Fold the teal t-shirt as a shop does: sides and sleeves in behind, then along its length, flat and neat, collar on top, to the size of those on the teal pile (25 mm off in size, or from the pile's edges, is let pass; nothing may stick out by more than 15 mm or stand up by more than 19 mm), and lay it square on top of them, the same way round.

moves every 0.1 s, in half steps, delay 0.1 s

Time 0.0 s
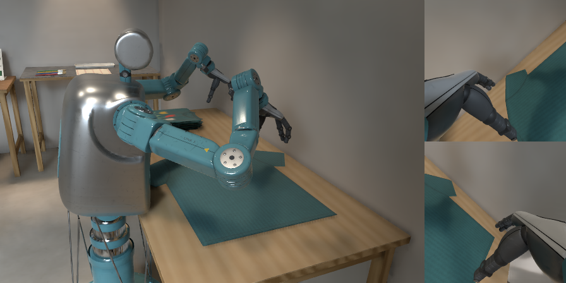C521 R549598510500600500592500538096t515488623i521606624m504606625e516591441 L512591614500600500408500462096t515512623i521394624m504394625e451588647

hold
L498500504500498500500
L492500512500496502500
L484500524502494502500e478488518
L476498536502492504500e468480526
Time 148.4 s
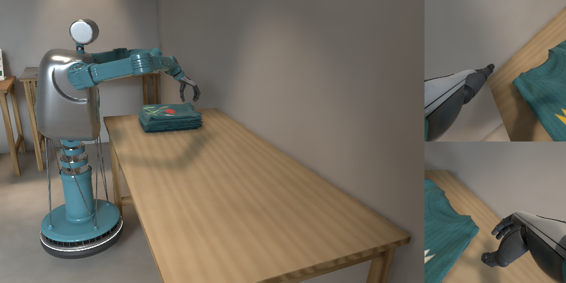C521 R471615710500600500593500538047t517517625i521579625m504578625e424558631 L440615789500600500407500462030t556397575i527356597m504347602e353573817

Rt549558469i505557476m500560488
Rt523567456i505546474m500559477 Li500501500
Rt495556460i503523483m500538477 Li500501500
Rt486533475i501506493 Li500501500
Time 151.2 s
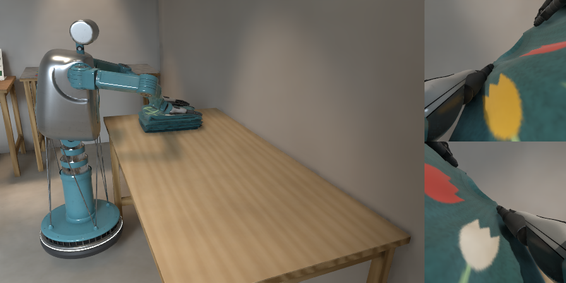C521 R464657722532594512588466533030t555604575i526644597m504654602e427585643 L444656775532594513412535466027t556396574i526360601m504347602e357598810

R500510500e500496510 L500510500i500496495
Rm501499501 Li500499498
Li500499497
Ri501499502 L500502500i500499497
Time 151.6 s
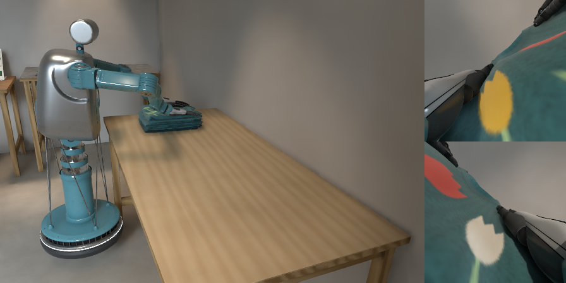C521 R464658722532594513588465533031t555604575i526644596m504654601e427584645 L444658775532594513413535466028t556396574i526358599m504347601e357599810

Li500499496
Lt500501501i501498495
Ri500498502 Li501497493
Li501497494
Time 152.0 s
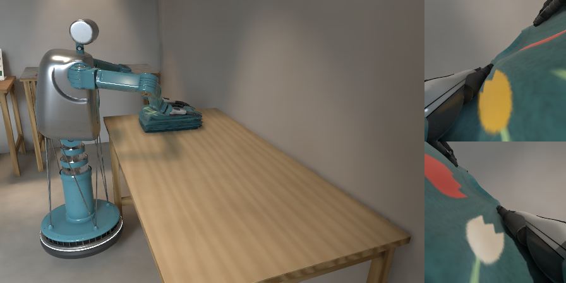C521 R464658722532594513588465533030t555604575i527644597m505654602e427584645 L444658775532594513412535466029t555396574i527357596m504347601e357600810

Li500498498
Li500498500
Rm499499501 Li500502505
Li500502504
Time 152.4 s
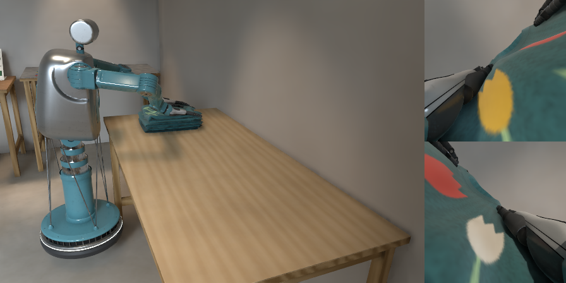C521 R464658722532594513588465533030t555604575i527643597m505653602e427584645 L444658775532594512412535466032t556397575i527353592m504347601e357600810

Li500503504
Ri499499500 Lt500499500
hold
hold
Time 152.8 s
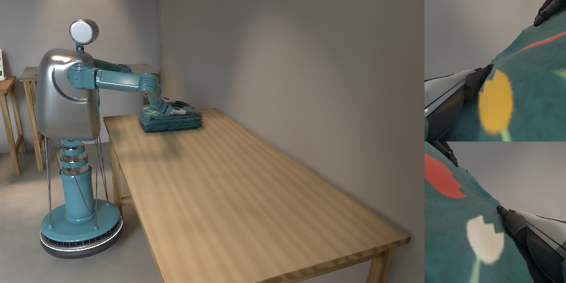C521 R464658722532594513588465533030t555604575i527643597m504653602e427584645 L444658775532594512412535466030t556396575i527356596m504347601e357599810

Lt500500499
L500500500t499499500
R500494500i500499501 L500492500t500499500
R500488500 L500478500t498499500
R500476500498500502500i500499502 L500460500t500500501
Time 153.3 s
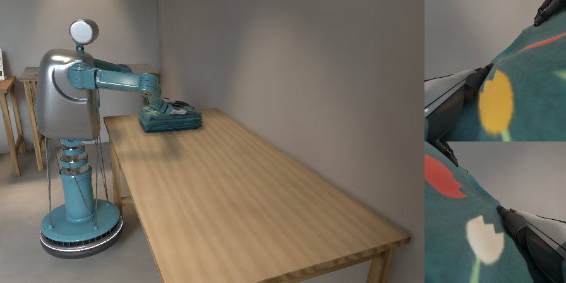C521 R464658722532594512588466533029t555604575i526643596m504653602e427584644 L444658775532594513412535466030t556396574i527356596m504347601e357599810

R502466500498500504500m500501500 L500448500t501501500
R502452500498500504500i501501500 L498450498498502502500t500501500
R500446500498500506500 L496458494t497499500
R498442492496500508500 L478472476498500506500t493497500e506480502
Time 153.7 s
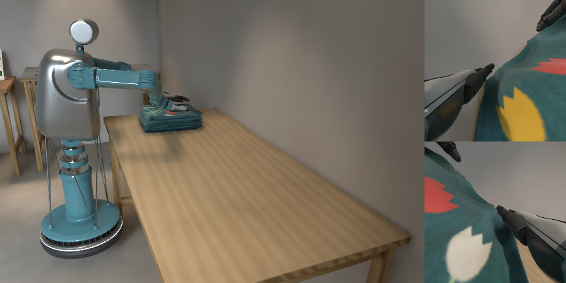C521 R464651722530595511588468534030t555604575i526642598m504654602e427579643 L444648775532594512412534467031t558397574i527356596m504347601e356595812

R498442480496498510500 L459482454498500508500t499499500e510486496
R496444466496498512500 L449492439498500510500t499500500e512494490
R493444454496498514500 L453496443498500510500e514500488
R489448448494498514500 L468514462t501501500e510510488
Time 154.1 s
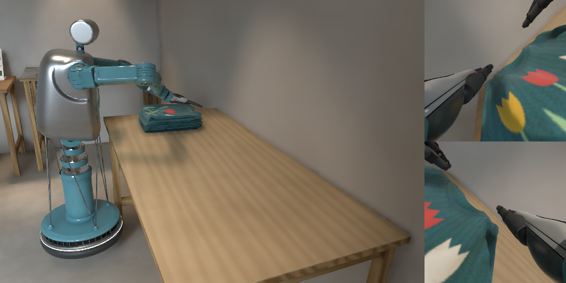C521 R464639718524597509590475535030t555604575i527643597m504654602e427569637 L437644767528596510411529466029t554395574i527356596m504347601e358592812

R487450444494498514500 L486536484498500504500e504518492
R485450448494498514500 L496544496
R483452452496500512500 L500542500t501500500
R481452454496500510500 L502532500
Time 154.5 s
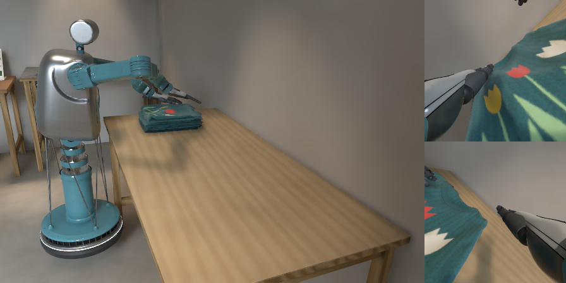C521 R460629707514599506591485538030t555604575i527643597m504654602e423561625 L432650762524597509410526466030t555396574i527356596m504347601e359595810

R479454454496500510500 L500524500
R476456458496500510500
R476460460496500510500 L500504500
R476466464496500508500
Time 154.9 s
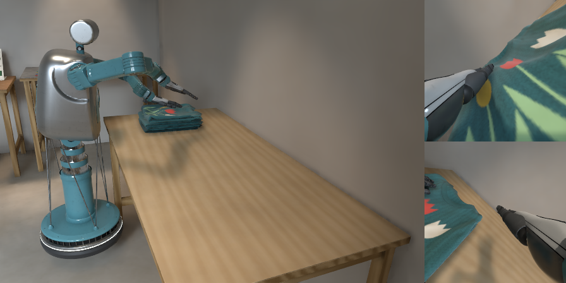C521 R455619697507600503592492538030t555604575i527643597m504654602e418555615 L433654762524597509410526466030t555396574i527356596m504347601e358598809

R478472468496500508500e480482474
R482476474496500506500 L500492500
R486482480498500506500 L500484500
R488488486498500504500 L500470500
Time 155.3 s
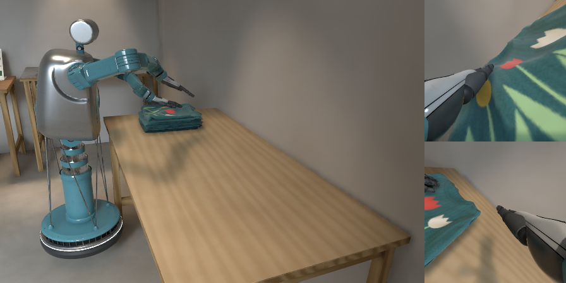C521 R451613690502600501592498538030t555604575i527643597m504654602e414552608 L433654762524597509410526466030t555396574i527356596m504347601e358598809

R494490490 L500460500
R496494494 L496460498
L488470494e502482504
L470480484e502488502
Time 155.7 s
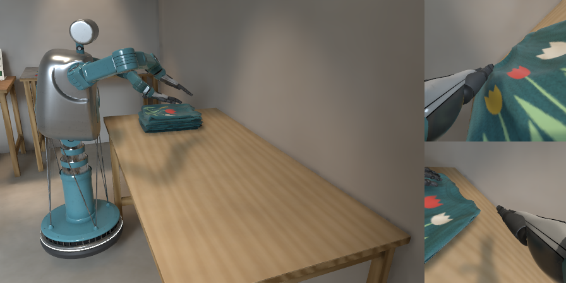C521 R449610688501600500592499538030t555604575i527643597m504654602e413552606 L432647761524597509410526466030t555396574i527356596m504347601e358595810

L452488471e502498500
L450496469e502506496
L460502476e502508494
L478520486e502514494
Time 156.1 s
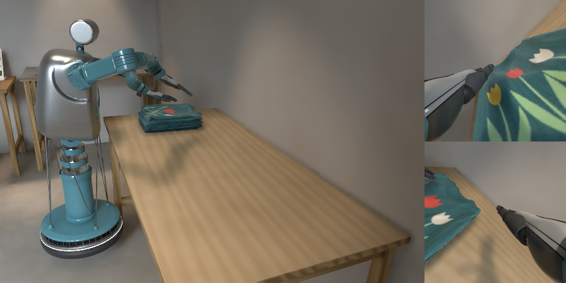C521 R449610688500600500592500538030t555604575i527643597m504654602e413552606 L425644757524597509410526466029t555396574i527356596m504347601e359594810

L492542494e500524494
L500546500e498524494
L500538500
L500524500
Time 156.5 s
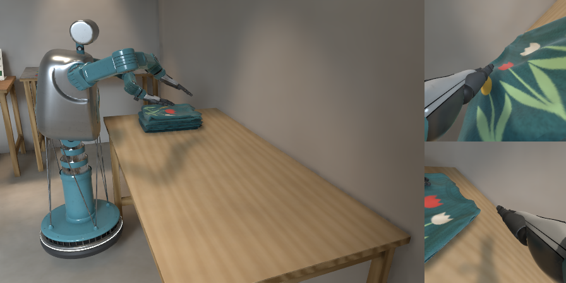C521 R449611688500600500592500538030t555604575i527643597m504654602e413552606 L421651755524597509410526466029t555396574i527356596m504347601e359598809

L500518500
L500510500
Lm500500501
hold
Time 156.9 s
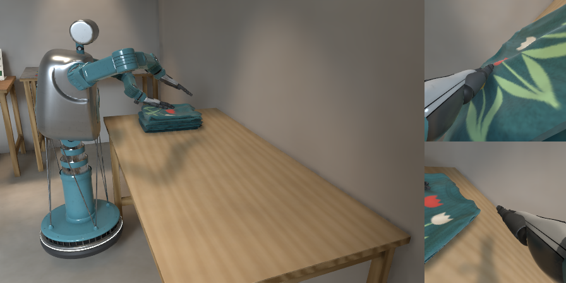C521 R449610688501600500592499538030t555604575i527643597m504654602e413552606 L421654755524597509410526466030t555396574i527356596m504346601e358600808

hold
L500494500
L500484500i499501501m500501502
L500470500
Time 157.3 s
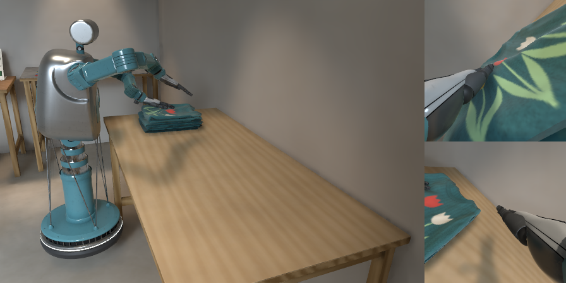C521 R449610688500600500592500538030t555604575i527643597m504654602e413552606 L421654755524597509410526466030t555396574i527356596m504346601e358600808

L500460500
L498460496m500501500e506476502
L490470490i501500500m500500499
L476480472m500499498
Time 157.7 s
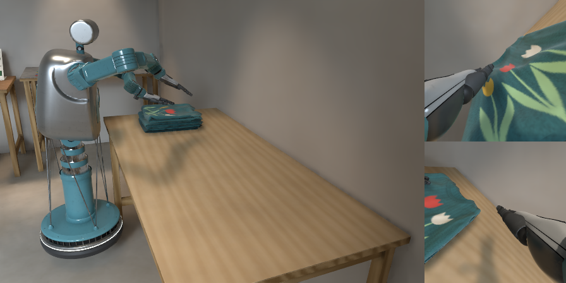C521 R449610688500600500592500538030t555604575i527643597m504654602e413552606 L421648755524597509410526466029t555396574i526357597m504347603e359597809

L460488456m500499499
L461494454
L468502464e520510476
L482520480
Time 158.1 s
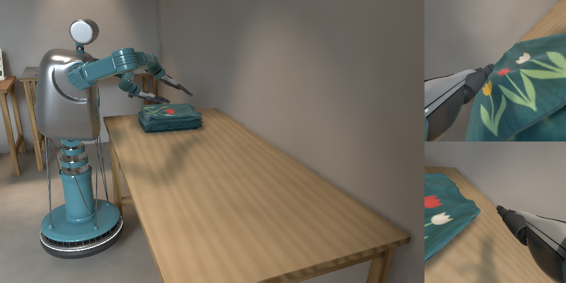C521 R449610688500600500592500538030t555604575i527643597m504654602e413552606 L415644748524597509410526466029t555396574i527357597m504346602e362598806

L494540494
L500546498
L500538500
L500526500
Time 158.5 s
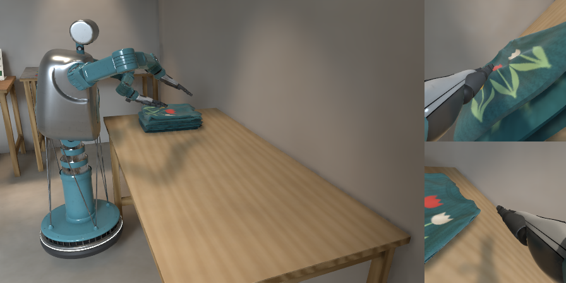C521 R449610688500600500592500538030t555604575i527643597m504654602e413552606 L412650745524597509410526466029t555396574i527357597m504347602e363602803

L500518500
L498510500
hold
L500502500
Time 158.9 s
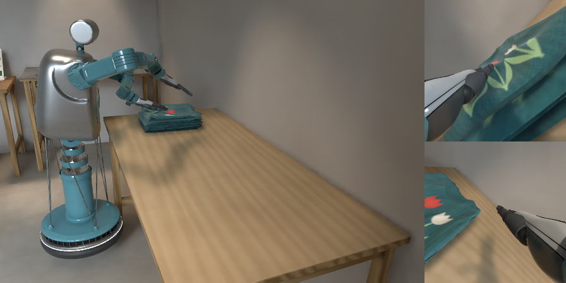C521 R449610688501600500592499538030t555604575i527643597m504654602e413552606 L412654745524597509410526466029t555396574i527357597m504346601e362604803

hold
hold
hold
Lm500501501
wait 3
R498500500 L500490500m501501501e504488500
R496498498 L500476500
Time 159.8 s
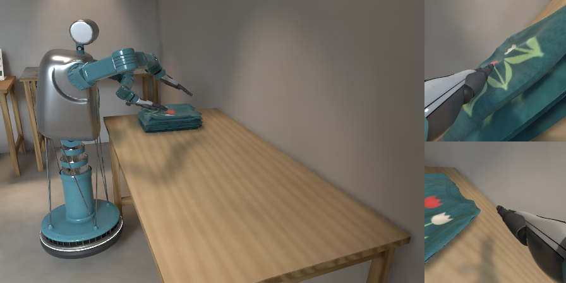C521 R449610688500600500592500538030t555604575i527643597m504654602e413552606 L412655745524597509410526466029t555396574i527357597m504346602e362604803

R492498496 L500458500
R488496494 L500446502
R486494492 L498434510498498504500m499500500
R484494490 L492428520498498508500e498454522
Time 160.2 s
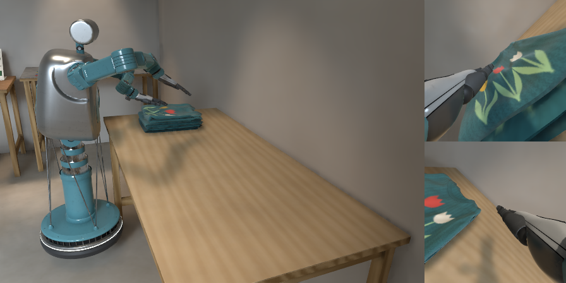C521 R447610687501600500592499538030t555604575i527643597m504654602e412552605 L412645745524597509410526466029t555396574i527357597m505347602e363600804

R482494492 L482430540496498512500e478448542
R480494492 L473434562496498512500e453450557
R480492492 L465438576494498514500e433452565
R480492490 L461442580494498514500e421454565
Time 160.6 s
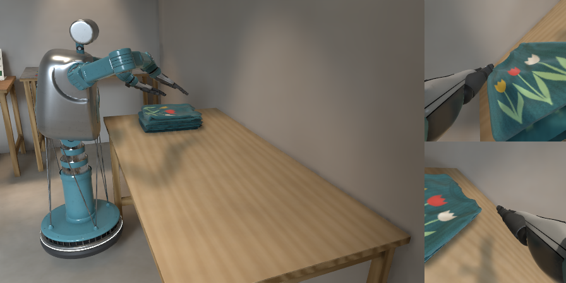C521 R443609685501600500592499538030t555604575i527643597m504654602e410552603 L407631755516598506408517464029t555396574i527357597m504347602e358590812

R480494490 L463442578496498512500e417456557
R480494490 L465442572496498510500e419458545
R482492490 L467442570496500510500
R482494492 L467446568498500510500
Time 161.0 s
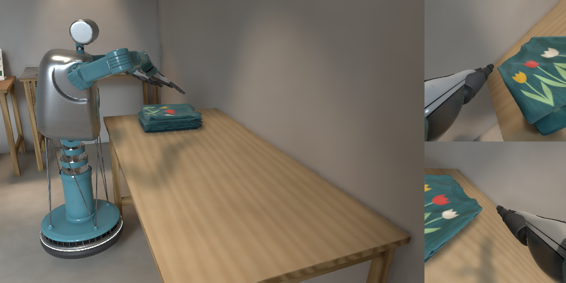C521 R439607683501600500592499538030t555604575i527643597m504654602e408552600 L400620769509600503408509462029t555396574i527357597m504347602e341581824

R484494492 L469452562498500508500
R486496492 L471460554498500508500
R488496494 L478466544498498506500
R490496496 L482474534498498504500
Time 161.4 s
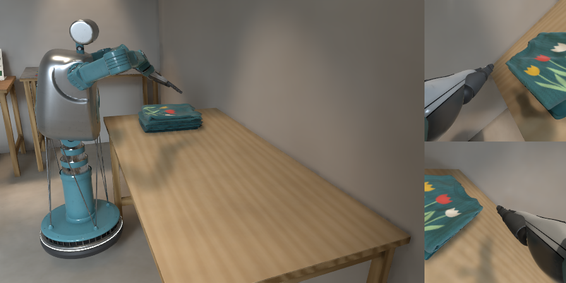C521 R436606681501600500592499538030t555604575i527643597m504654602e407552598 L393609783502600501407502462029t555396574i527357597m504347602e325576829

R494498498 L488482526498500504500
R496500498 L492488518
R498500498
hold
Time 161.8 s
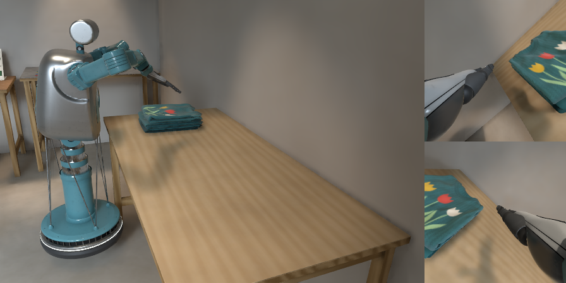C521 R434606680501600500592499538030t555604575i527643597m504654602e406552597 L390605787500600499407500462029t555396574i527357597m504347602e318574831

hold
hold
R498502502500498500500 L500502500500502500500
R498504504500496500500 L500504498500504498500
R496506504502494500500 L502506494500508498500
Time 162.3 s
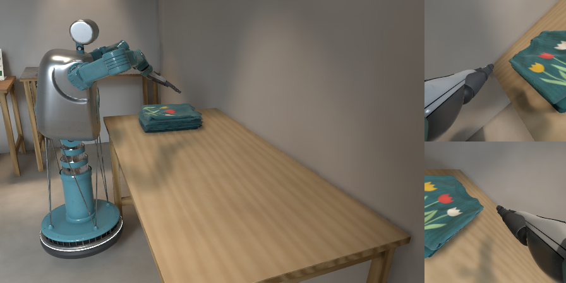C521 R434606680501600500592499539030t555604575i527643597m504654602e406552597 L390606787500600500407500463029t555396574i527357597m504347602e318574831

R494508506504492498500 L502508492500510498500
R492512506504488498500 L504512490498514496500
R490516510504486496500 L504514488498518494500
R488518512506482496500 L504518486498522492500
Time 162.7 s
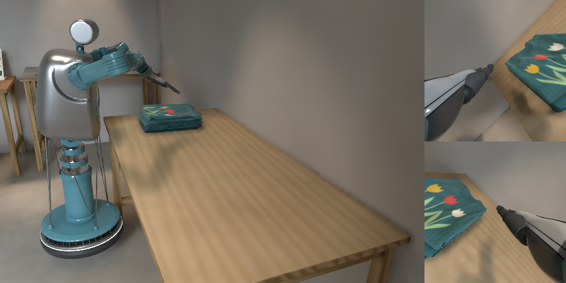C521 R433608682502600502589497545030t555604575i527643597m504654602e406554596 L391608785503600499404502471029t555396574i527357597m504347602e316575831

R488520512506480496500e496514490 L506520484496526492500
R486524512508478496500e494518486 L506524482496530492500
R484526514508474494500e494522484 L506526480496532490500
R484530514510472494500 L506530480496534490500
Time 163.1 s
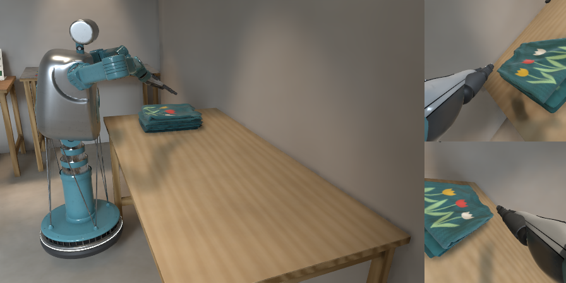C521 R430612685504600508581492558030t555604575i527643597m504654602e406557594 L392612782508600496401507490029t555396574i527357597m504347602e312577831

R484530514510472494500 L506530480496536490500
R484532514510472494500 L506530482494536490500
R484532514510472494500 L504530482494536488500
R486532512510472494500 L504532484494536488500
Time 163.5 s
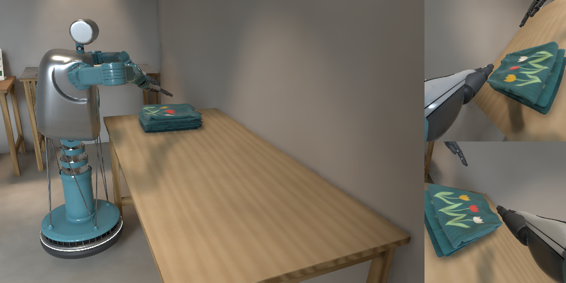C521 R427619688506599516567484573030t555604575i527643597m504654602e404563591 L394618777513599490402515516029t555396574i527357597m504347602e307580831

R488532510510472494500 L504532484496536488500
R488534508510470494500 L504532486496536490500
R488534508508470494500 L502532486496536490500
R490534506508472494500 L502532488496536490500
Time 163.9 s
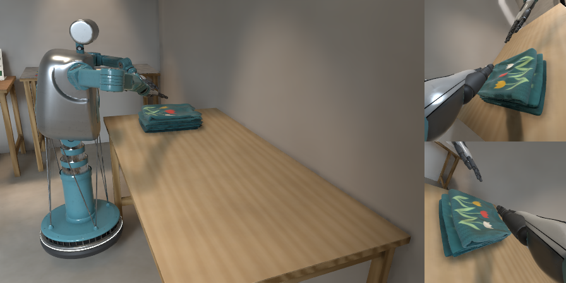C521 R424625691507597524549476584030t555604575i527643597m504654602e403568588 L395625774518597483411523540029t555396574i527357597m504347602e304582831

R492532506510472492500 L502532490496538488500
R492534506510472494500 L502532492496538488500
R490536504510472494500 L502534492496538490500
R492534504510470494500 L500534494496536490500
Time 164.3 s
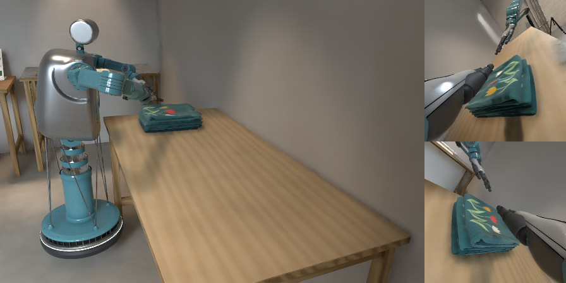C521 R422631692506595531532469589030t555604575i527643597m504654602e402572587 L395631772520595476425530559029t555396574i527357597m504347602e305585831

R496532502510472494500 L500532494496536490500
R500526502508478494500 L500526496496532490500e520518498
R498524500506482496500 L500522496496526492500
R496522498504482496500 L500520500498522492500
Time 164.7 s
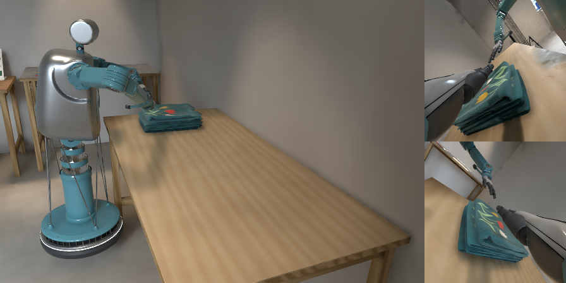C521 R421638693504592539511461591030t555604575i527643597m504654602e406568591 L395638770519593467446538575029t555396574i527357597m504347602e309590830

R494526496502486498500e508516506 L498526500498520494500e514516496
R494532496502490500500 L496530498500518496500e514524498
R498538496 L498538498500512498500e510526498
R498530500 L500530500
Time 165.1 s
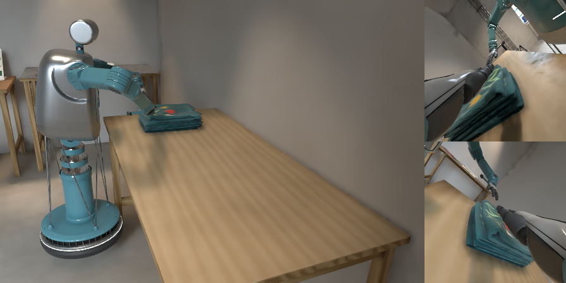C521 R420645692501591541503459591030t555604575i527643597m504654602e408570593 L395644770518591464459540582029t555396574i527357597m504347602e313594829

R494534498 L494534498
R496534498 L494534498
R498532500 L498532500
R496528498 L496528500
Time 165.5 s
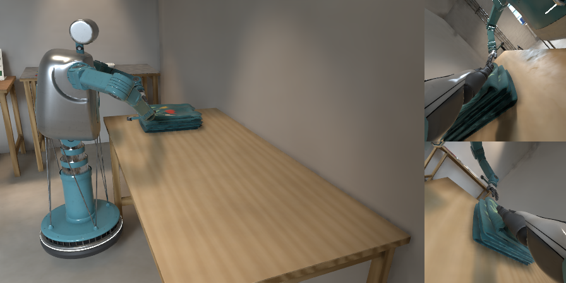C521 R419652692501591541503459591030t555604575i527643597m504654602e408576593 L394650769518591463460541582029t555396574i527357597m504347602e313597828

R496526498 L496526498
R498524498 L498524498
R498522500 L498522498
R498520500 L496518500
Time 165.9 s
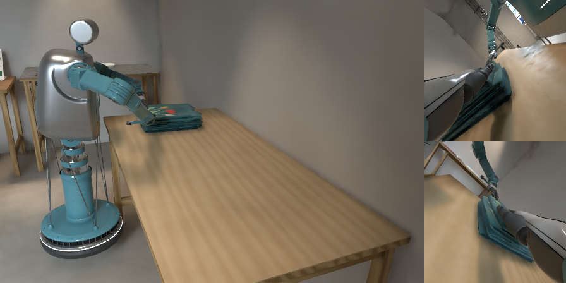C521 R419657692501591541503459591030t555604575i527643597m504654602e408581593 L393656769518591463460541582029t555396574i527357597m504347602e314599828

R496516500 L496516500
R498514498 L498514500
R498514498m501499500 L498512498
R498512500i500499500 L498510498i499500500
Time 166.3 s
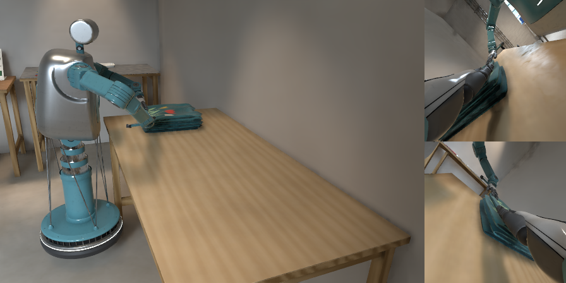C521 R418660692501591541503459591031t555604575i527644596m504655601e408585593 L393659769518591463460541582029t555396574i527357597m504347602e314601827

R498510500m501499500 L500508500m501500500
R500508498i500498502m501498502 L500506500m501500500
R500508498i501497503m501497503
Ri501497504m501496504
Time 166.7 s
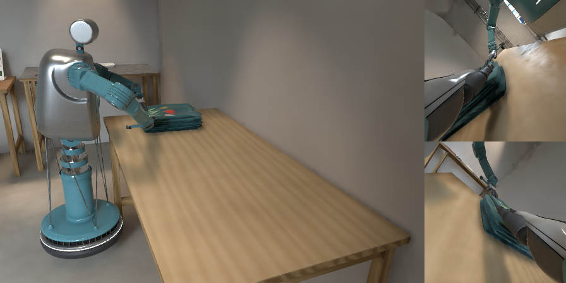C521 R418661692501591542503458591032t555604575i526646594m504656599e408586593 L393660769518591463460541582030t555396574i527356596m504346601e314601827

Ri501496505m501496505 Lm501501502
Ri501496506m501496505 Li499501502
Rm501496506
Ri500495506m501495506 Lm500502502
